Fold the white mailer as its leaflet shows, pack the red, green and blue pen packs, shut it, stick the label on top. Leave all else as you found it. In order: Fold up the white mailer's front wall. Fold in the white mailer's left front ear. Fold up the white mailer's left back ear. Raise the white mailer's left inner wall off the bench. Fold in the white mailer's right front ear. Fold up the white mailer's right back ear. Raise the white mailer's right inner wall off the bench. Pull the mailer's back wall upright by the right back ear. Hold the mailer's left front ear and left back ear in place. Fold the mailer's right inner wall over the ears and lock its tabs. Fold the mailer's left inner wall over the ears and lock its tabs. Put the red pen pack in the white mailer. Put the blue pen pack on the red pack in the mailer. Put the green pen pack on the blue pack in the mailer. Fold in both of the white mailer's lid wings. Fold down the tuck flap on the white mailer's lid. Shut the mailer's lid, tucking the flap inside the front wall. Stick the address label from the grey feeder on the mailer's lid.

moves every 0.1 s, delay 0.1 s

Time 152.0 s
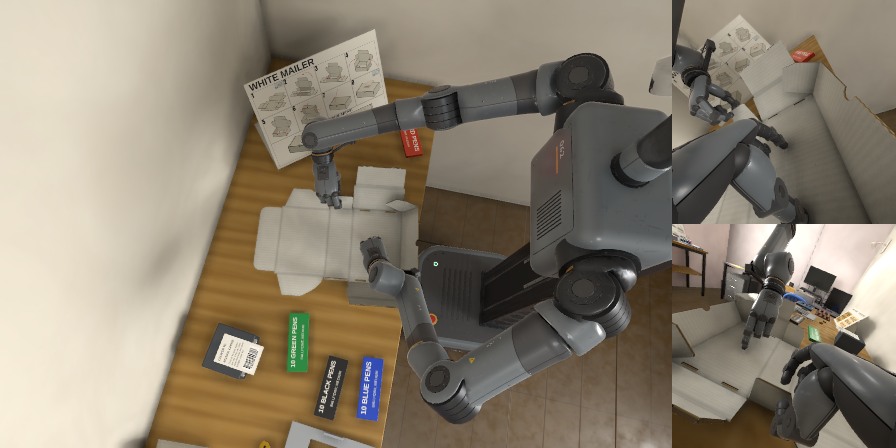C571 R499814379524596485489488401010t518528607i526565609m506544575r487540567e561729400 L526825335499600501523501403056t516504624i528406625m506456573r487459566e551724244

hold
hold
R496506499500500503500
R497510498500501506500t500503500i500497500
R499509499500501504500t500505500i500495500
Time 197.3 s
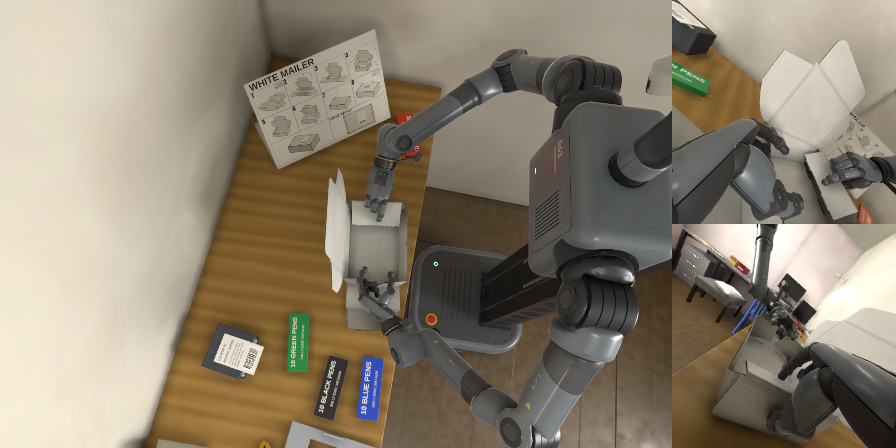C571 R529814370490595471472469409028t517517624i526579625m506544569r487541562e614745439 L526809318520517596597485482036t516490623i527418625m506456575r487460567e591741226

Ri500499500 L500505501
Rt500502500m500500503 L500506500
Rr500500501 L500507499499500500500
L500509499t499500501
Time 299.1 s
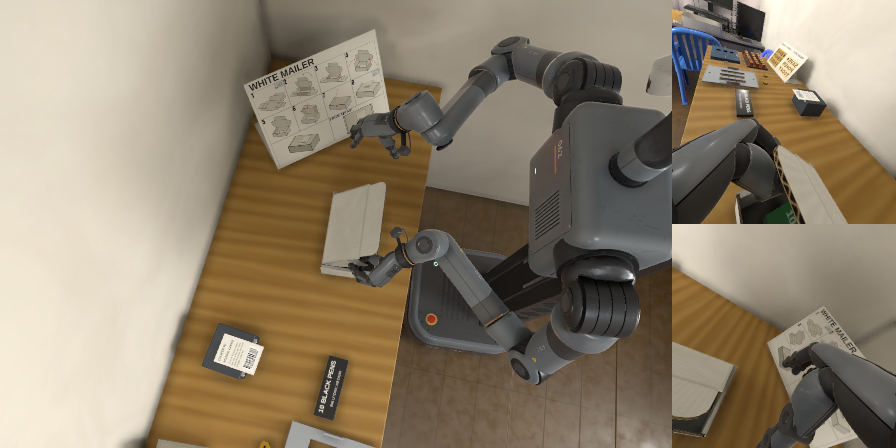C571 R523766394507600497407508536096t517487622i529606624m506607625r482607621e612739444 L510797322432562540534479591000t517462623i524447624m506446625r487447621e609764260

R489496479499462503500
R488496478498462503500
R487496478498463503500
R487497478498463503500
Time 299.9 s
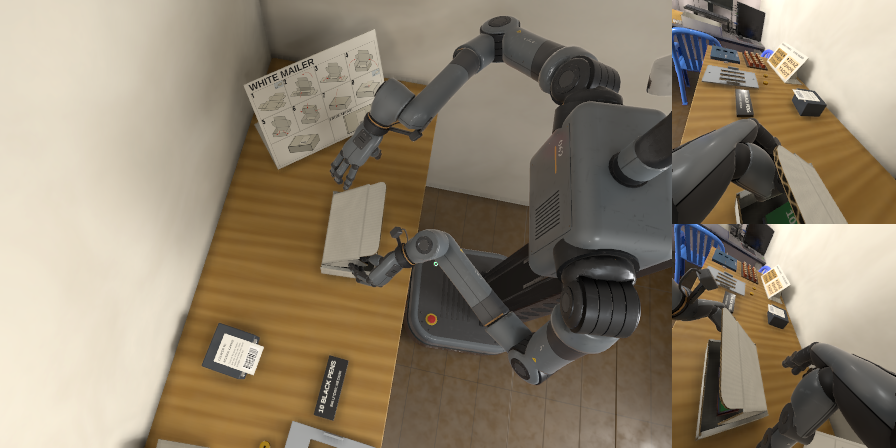C571 R514764375504600499432502426096t517487622i529606624m506607625r482607621e598726448 L511797322432562540535479591000t517462623i524446625m506446625r487447621e609764260

R510514469492466490500
R508513472493471491500
R504507484496484495500
hold
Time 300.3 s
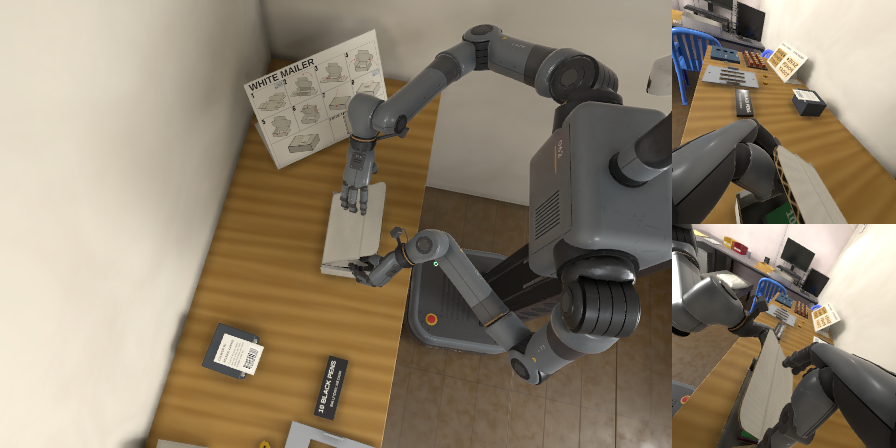C571 R518768364517598495466501406096t517487622i529606624m506607625r482607621e589727442 L510797322432562540534479591000t517462623i524446624m506446625r487447621e609764260

hold
hold
hold
Lt502488496r500504498
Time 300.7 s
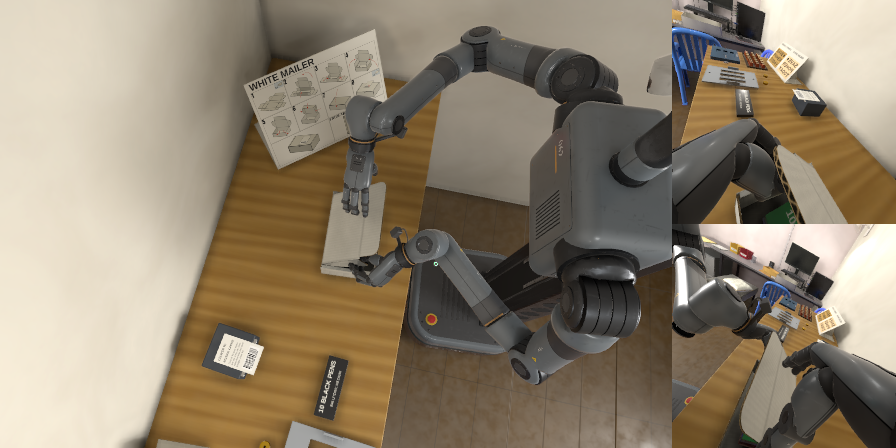C571 R518768364517598494467500406096t517487622i529606624m506607625r482607621e588728441 L511797322432562540535479591000t517462623i524446625m506446625r487447621e609764260

R499501499
hold
hold
hold
hold
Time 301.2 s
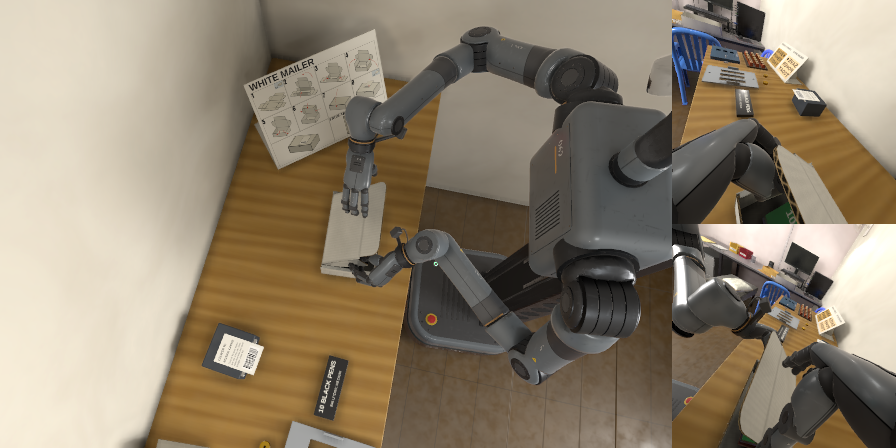C571 R518769364517598494466500406096t517487622i529606624m506607625r482607621e588728441 L511797322432562540535479591000t517462623i524446625m506446625r487447621e609764260

hold
hold
hold
hold
hold
hold
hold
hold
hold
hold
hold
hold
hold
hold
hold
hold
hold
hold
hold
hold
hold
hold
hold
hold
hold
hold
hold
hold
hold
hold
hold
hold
Lt502487496i500506498
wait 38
R505503501
R511505501500499501500 Lt502490497i500505498m500504498r500503499
R513506501 L500502500500500499500t501497499i500502499m500501499r500501500
R512506501499499500500 Lt500501500i500499500m500499500r500499500
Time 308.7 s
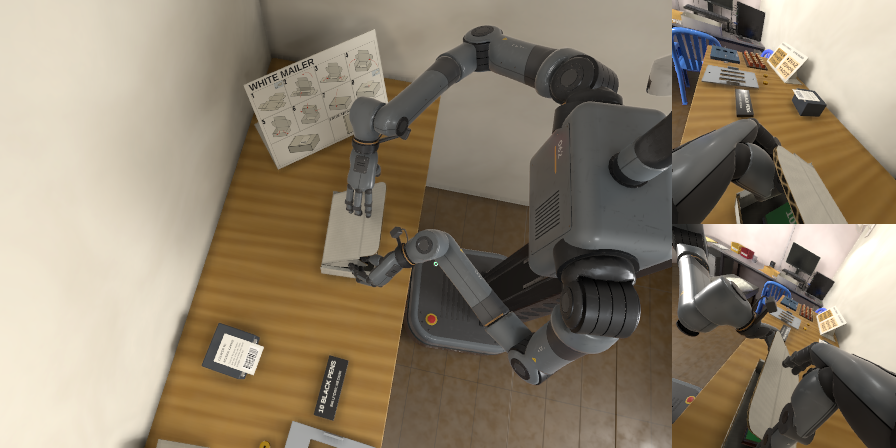C571 R522770364516599495467500406096t517487622i529606624m506607625r482607621e591728443 L511797322432562540534479591001t517463623i524446625m506445625r487447621e609764260

R508504500 L499502499t500501500i500499500m500499500r500499500
L499501499t500502500i500498500m500498500r500498500
R500500500 Lt500502500i500497500m500497500r500498500
Lt500505500i501492500m500493500r499493499
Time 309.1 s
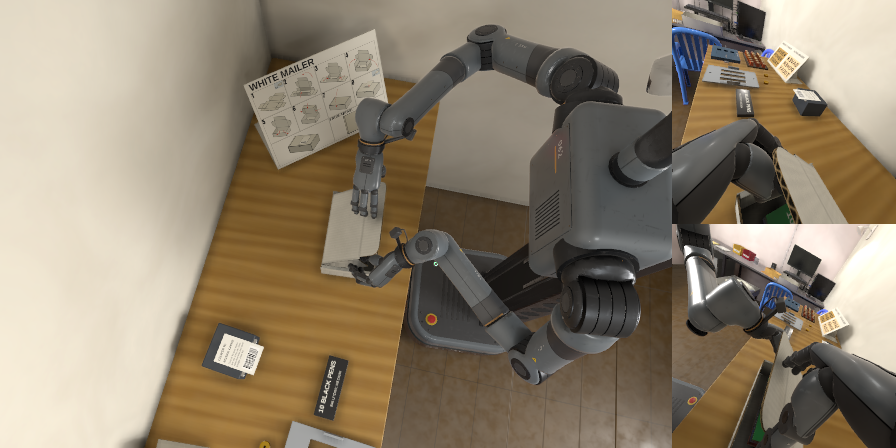C571 R524771364516598494468499405096t517487622i529606624m506607625r482607621e593729444 L510797322433562540534478591004t517465623i524444625m506443625r487445621e609764260

L500500500t500511500i501488500m500489500r499484500
L500499499500500501500t500515500i501485500m500485500r498481499
Lt500518500i502483500m500484500r498483500
L502498499t500516500i501485500m500485500r499487500
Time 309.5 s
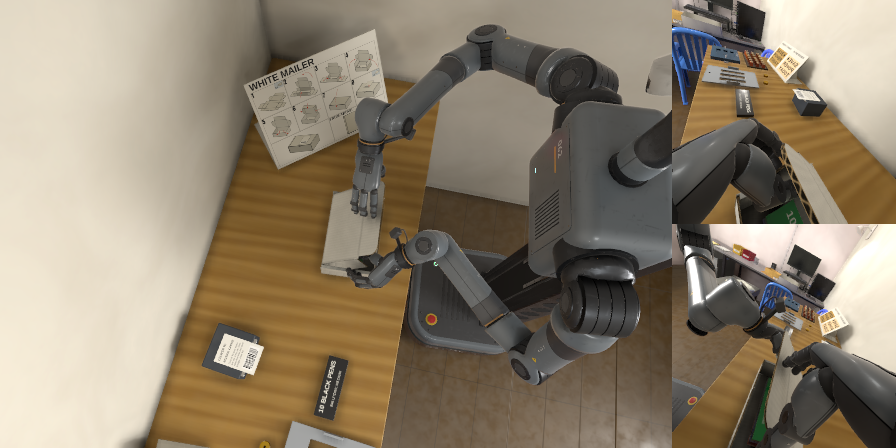C571 R524771364516598494468499405096t517487622i529606624m506607625r482607621e593729444 L510797322432562540534479591031t517477624i526430625m506429625r485428621e609764260

L510493497t500510500i501490500r499492500
Ri500501500 L520487495
L525484495r500498500
L523483491
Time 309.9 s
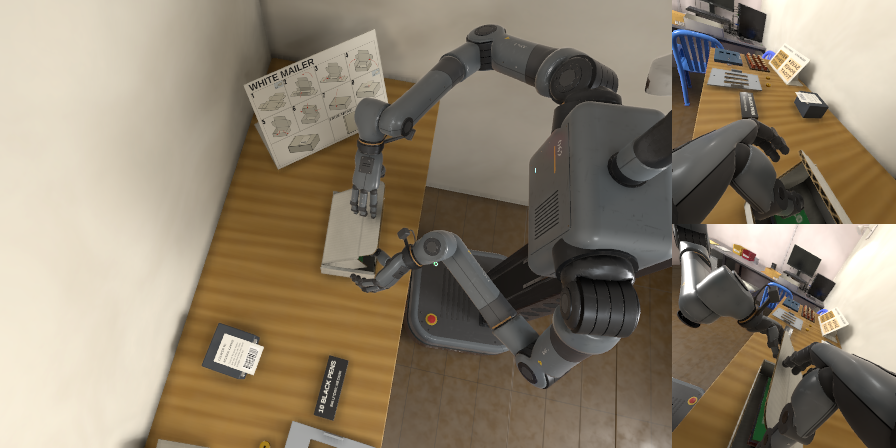C571 R523771364516598494468499405096t517487622i529606624m506607625r482607621e593729444 L516793320432562540534479591056t516490624i527417625m506417625r484417621e613763258

L517486472t500505500i501494500m500494500r499494500
R501501500 L508490455498502499500t500511500i501489500m500488500r499489500e518483462
R506506498501500502500 L493493463491513495500t500516500i501485500m500484500r499485500e496482459
R512512497502500503500 L480494481483526491500t501517499i502484500m500483500r499484500e472483463
